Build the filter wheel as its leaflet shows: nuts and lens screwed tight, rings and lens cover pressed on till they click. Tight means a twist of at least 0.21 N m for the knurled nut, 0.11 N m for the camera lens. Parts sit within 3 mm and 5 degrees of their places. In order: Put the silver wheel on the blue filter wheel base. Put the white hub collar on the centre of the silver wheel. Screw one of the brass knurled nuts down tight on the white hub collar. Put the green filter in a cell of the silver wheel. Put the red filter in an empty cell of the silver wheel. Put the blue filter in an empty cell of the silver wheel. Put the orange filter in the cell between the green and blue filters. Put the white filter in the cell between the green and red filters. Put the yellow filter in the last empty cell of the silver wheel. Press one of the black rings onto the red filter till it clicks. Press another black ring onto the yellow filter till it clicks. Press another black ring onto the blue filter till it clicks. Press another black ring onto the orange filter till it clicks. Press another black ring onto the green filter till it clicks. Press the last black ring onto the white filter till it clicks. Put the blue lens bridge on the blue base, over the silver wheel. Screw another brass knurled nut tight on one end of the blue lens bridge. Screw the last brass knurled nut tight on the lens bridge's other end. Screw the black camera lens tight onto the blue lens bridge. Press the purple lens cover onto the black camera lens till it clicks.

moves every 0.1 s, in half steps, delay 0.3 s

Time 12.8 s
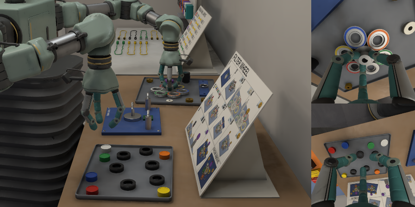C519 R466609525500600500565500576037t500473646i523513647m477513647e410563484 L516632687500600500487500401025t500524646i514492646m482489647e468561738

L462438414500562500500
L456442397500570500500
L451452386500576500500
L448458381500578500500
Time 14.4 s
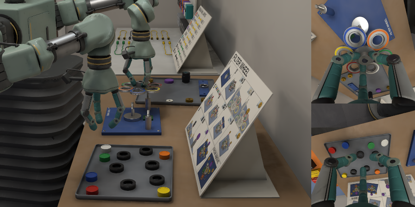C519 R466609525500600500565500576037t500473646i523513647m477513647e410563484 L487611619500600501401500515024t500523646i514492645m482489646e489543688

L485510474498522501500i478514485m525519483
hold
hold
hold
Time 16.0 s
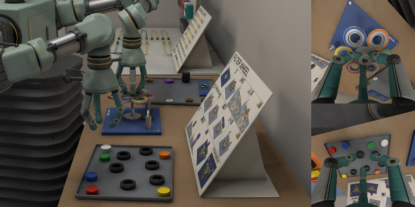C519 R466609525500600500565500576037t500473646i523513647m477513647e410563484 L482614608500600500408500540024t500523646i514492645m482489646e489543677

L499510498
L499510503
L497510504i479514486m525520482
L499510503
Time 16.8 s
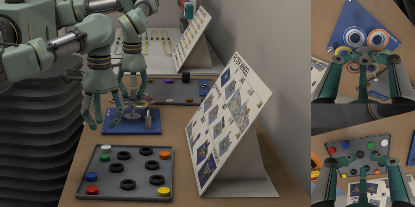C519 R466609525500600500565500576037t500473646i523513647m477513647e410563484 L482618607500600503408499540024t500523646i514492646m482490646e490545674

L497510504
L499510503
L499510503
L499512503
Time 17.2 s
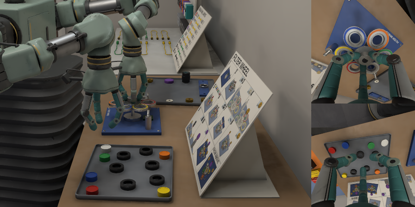C519 R466609525500600500565500576037t500473646i523513647m477513647e410563484 L482621607500600503408499540024t500523646i514492645m482490646e490547673

L499512503
L497510504
L497510504
L497510504
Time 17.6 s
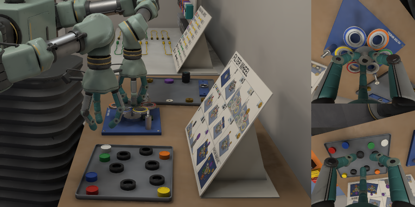C519 R466609525500600500565500576037t500473646i523513647m477513647e410563484 L482623607500600503408499540024t500523646i514492645m482490646e490548673

L498510501
L498510501
L499510503
L499510503
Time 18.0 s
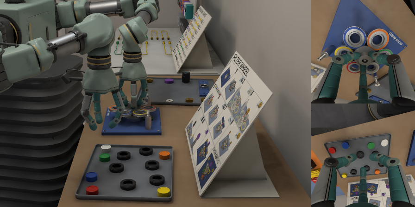C519 R466609525500600500565500576037t500473646i523513647m477513647e410563484 L482625607500600503408499540024t500523646i514492645m482490646e491550673

L499510503i480514487m524520482
L499512503
L499512503
L497510504
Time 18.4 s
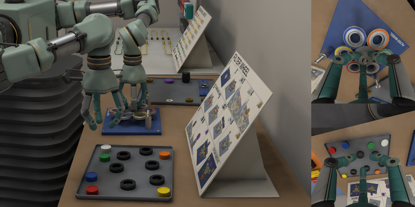C519 R466609525500600500565500576037t500473646i523513647m477513647e410563484 L482628607500600503408499540024t500524646i514492646m482490646e491552673

L497510504
hold
hold
L499496503
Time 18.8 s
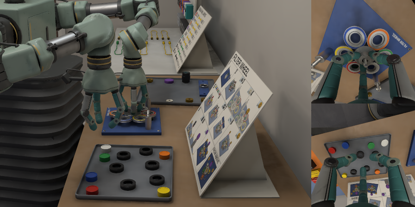C519 R466609525500600500565500576037t500473646i523513647m477513647e410563484 L482630607500600503408499540024t500524646i514492646m482490646e491553673

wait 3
Lt500477488
hold
L497498504t500485494i487508494m515512491
Lt500497499i498501499m503502499
Lt500501500i501500500m499500500
Lt500503500i502499500m498499500
Lt500503500i503499500m497499500
Lt500506500i507496500m494497500
Lt500507500i512493500m492496500
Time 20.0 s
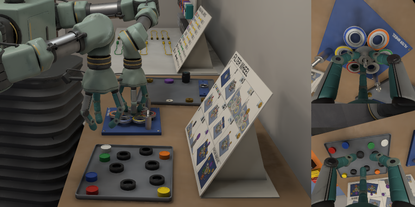C519 R466609525500600500565500576037t500473646i523513647m477513647e410563484 L482630607500600503408499540029t500526647i516491646m480488647e491553673

Lt500503500i514492500m494497500
Li512492500
Li509494500m499499500
L498494501i500499501
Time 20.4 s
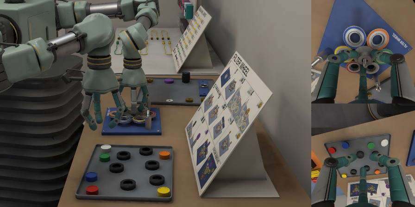C519 R466609525500600500565500576037t500473646i523513647m477513647e410563484 L482630607500600503408499540047t500532647i527485646m473485647e491553673

L498486501i497502501
L499470503i495503501
L499454503
L503440510500496500500
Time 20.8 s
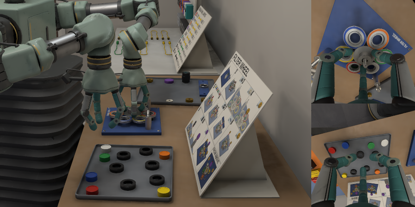C519 R466609525500600500565500576037t500473646i523513647m477513647e410563484 L482630607500600503408499540050t500531647i531482647m473484647e491553673

L514434529500484500500
L530440552500470500500
L548458584498456501500
L559478602498448501500
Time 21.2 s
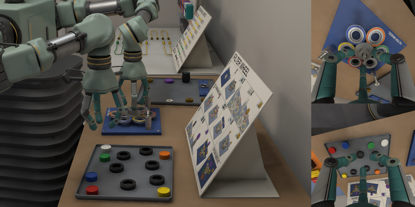C519 R466609525500600500565500576037t500473646i523513647m477513647e410563484 L483621608500600503407499538047t500531647i527484647m473484647e490547675

L567494614497444499500
L569506618499444498500
L568512616499444498500
L568518616499444498500
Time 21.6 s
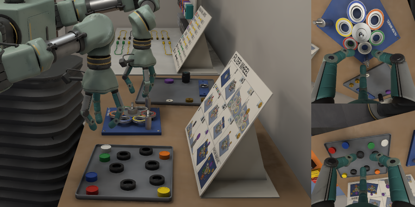C519 R466609525500600500565500576037t500473646i523513647m477513647e410563484 L494617625499600502400499507047t500531647i527484647m473484647e489545691

L567524614499444498500
L565528611499446498500
L558532601499450498500
L548532585499458498500
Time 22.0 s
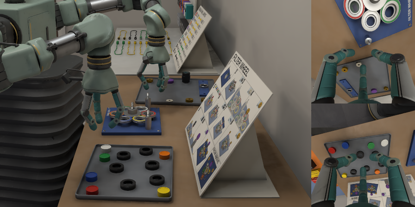C519 R466609525500600500565500576037t500473646i523513647m477513647e410563484 L504619641499600501402499479047t500531647i527484647m473484647e485548707

L534532561499466498500
L522526540499476498500
hold
hold
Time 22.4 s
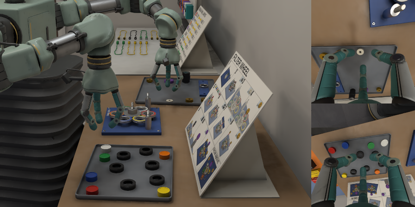C519 R466609525500600500565500576037t500473646i523513647m477513647e410563484 L513625656500600500411500455047t500531647i527484647m473484647e481552717

hold
L498498501
hold
hold
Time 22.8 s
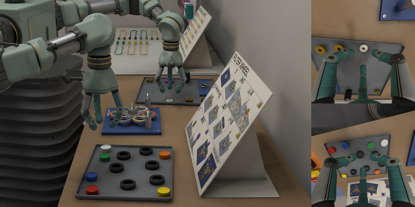C519 R466609525500600500565500576037t500473646i523513647m477513647e410563484 L515627658500600500414500450047t500531647i527484647m473484647e481554719

hold
hold
L497498499
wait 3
L496514502502508499500t500497500i497502500m502502500
L496528502503514501500t500496499i495503498m504503498
L496536502501514502500t500490497i486508495m513508495
L496534502t500497499i495503499m505502499
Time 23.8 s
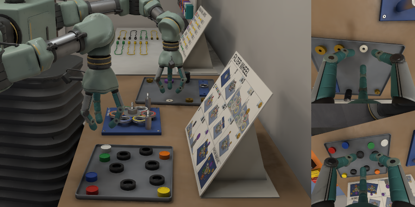C519 R466609525500600500565500576037t500473646i523513647m477513647e410563484 L515627658500600500413500450046t500531647i527484647m473484647e481554719

L496526502t500492498i490506497m510505497
L496522502t500504502i507496503m494496503
L498518501
L498516501t500506502
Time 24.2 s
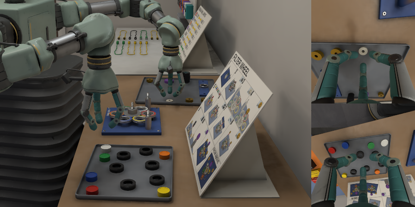C519 R466609525500600500565500576037t500473646i523513647m477513647e410563484 L515634658499600500410500456028t500524645i518490644m482489644e482557718

L498514501
L498512501
hold
hold
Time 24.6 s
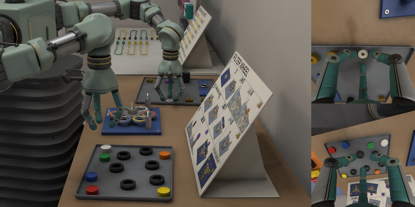C519 R466609525500600500565500576037t500473646i523513647m477513647e410563484 L515636658499600500410500456039t500528647i524486647m476486647e482559718

hold
hold
Lt500495500i496502500m504503500
hold
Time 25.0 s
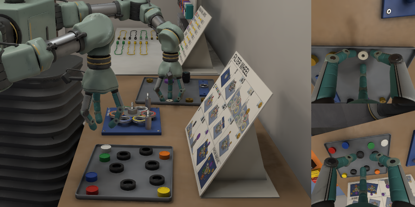C519 R466609525500600500565500576037t500473646i523513647m477513647e410563484 L515637658500600500410500456040t500528647i524486646m476486647e482559718

Lt500495500
L496502502500500500500t500495500i496502500m504502500
Lt500495500i496502500m504502500
Lt500495500i496502500m504502500
Lt500499500i501500500m504502500
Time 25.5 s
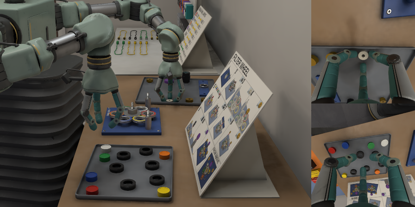C519 R466609525500600500565500576037t500473646i523513647m477513647e410563484 L515637658500600500410500456032t500523647i521488646m479488646e482559717

Li501500500m504502500
L499498503t500501500m504502500
L497488504m504503500
L490476503m504503500
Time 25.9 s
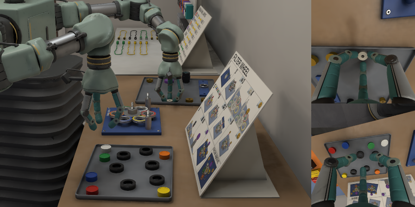C519 R466609525500600500565500576037t500473646i523513647m477513647e410563484 L515637658500600500410500456026t500521647i519488647m483490647e482559718

L475466499m504503500
L452468492m505502500
L423476484m505502500
L400486473t500495498i496503498m504502497
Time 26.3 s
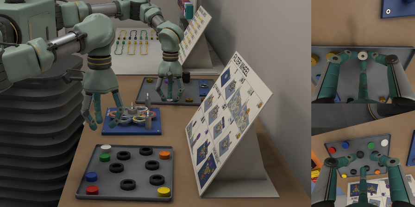C519 R466609525500600500565500576037t500473646i523513647m477513647e410563484 L514635658500600500410500456023t500522647i520488647m488493647e481558718

L386494462t500493497i493504497m505503496
L382490451t500493497i492505497m505503496
L383480439t500499501i500500501m500500502
L392466426t500499502i500500502m499500503
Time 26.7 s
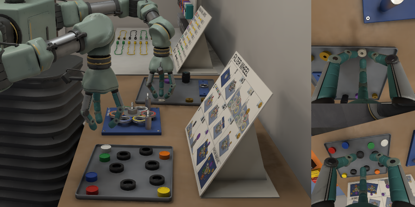C519 R466609525500600500565500576037t500473646i523513647m477513647e410563484 L499632654500600500410500456015t500518646i517490645m493496645e480556720

L405456415t500499502i500500502m499500503
L424450404t500496501i498501501m503502501
L445448393t500495500i496502500e537484389
L470450388t500495500i496502500
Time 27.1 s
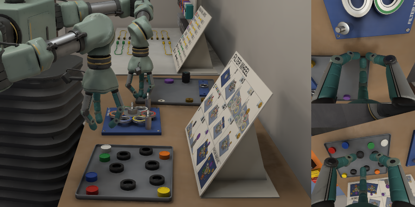C519 R466609525500600500565500576037t500473646i523513647m477513647e410563484 L481628643500600500410500456011t500515647i515491646m494496647e484555712

L496454386t500494500i496503500
L516462396t500494499i496503500
L530472412t500494499i496503500
L534484432t500495499i495503500
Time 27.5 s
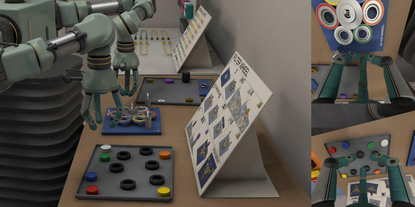C519 R466609525500600500565500576037t500473646i523513647m477513647e410563484 L475620625500600501410500456003t500510647i511493647m496497647e490552692

L532492451i495503500m501502499
L522498472t500497499i497501499m502503498
L511498486t500493496i493504495m507506495
Lt500490495i489506493m510508493
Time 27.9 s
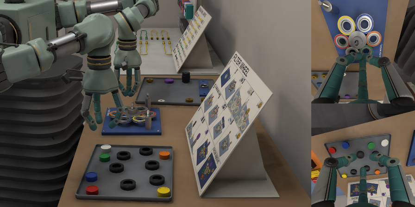C519 R466609525500600500565500576037t500473646i523513647m477513647e410563484 L479617612500600501410500456000t500508648i509495648m495496648e491549680

Lt500487493i486508491m514510490
L499498503
hold
hold
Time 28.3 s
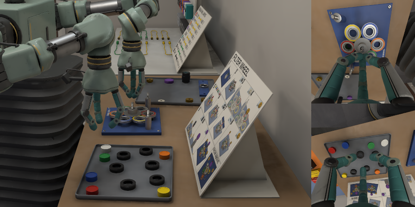C519 R466609525500600500565500576037t500473646i523513647m477513647e410563484 L481617609500600500410500456000t500506647i507497647m496496647e491549678

hold
hold
L498498505
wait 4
L504494513500494500500t500491495i489506493m511508492
L511492528500484500500t500502498i499500497m500502496
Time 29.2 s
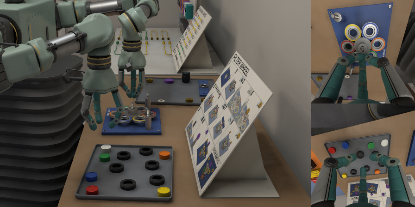C519 R466609525500600500565500576037t500473646i523513647m477513647e410563484 L482617610500600500410500456000t500506647i507497647m496496647e491549679

L525490552500470500500t500514499i510494499m487495499
L535490572500458500500t500518500i513491500m483492500
L547492593500446500500
L555496607500436500500
L559502616500432500500t500502500
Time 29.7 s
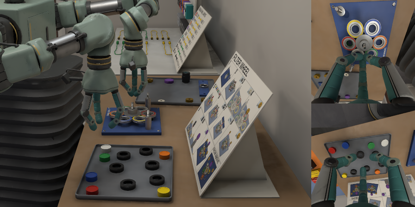C519 R466609525500600500565500576037t500473646i523513647m477513647e410563484 L485616616500600500417500444015t500517646i514493645m488493646e490549686

L561508620499430498500
L561516620501430497500i501500500
L559524616502430499500
L552534602500436500500
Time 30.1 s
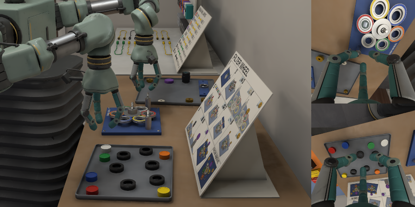C519 R466609525500600500565500576037t500473646i523513647m477513647e410563484 L494616631499600500439500420033t500524647i520488646m479488647e487551704

L543542584500442500500
L528546557500456500500
L516542537502466499500
L506528517
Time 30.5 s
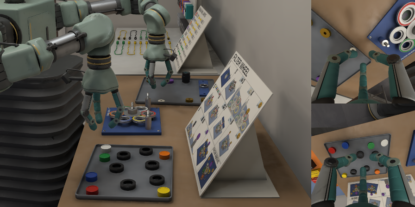C519 R466609525500600500565500576037t500473646i523513647m477513647e410563484 L504620649500600500474500403033t500524647i521488646m479488647e482555718

hold
hold
L498498501
hold
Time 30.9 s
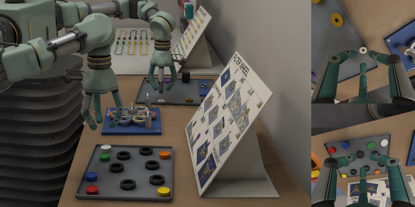C519 R466609525500600500565500576037t500473646i523513647m477513647e410563484 L507627655500600500493500400033t500524647i521488646m479488647e481559720

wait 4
L497496499
hold
hold
L498502514
L498508528
